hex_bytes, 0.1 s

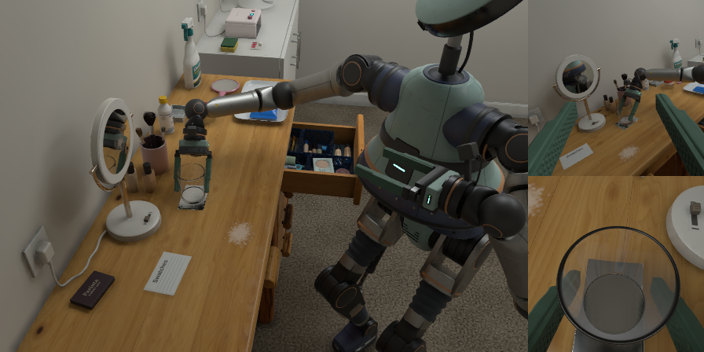R -203 898 1091, -4 72 -70, -100 1 6, 75. L 206 527 717, -71 7 70, 70 9 71, 80. Camera 939, 0 62 79, 100 -1 0

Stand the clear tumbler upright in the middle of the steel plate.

8008008008008008001E4800800800800800800000
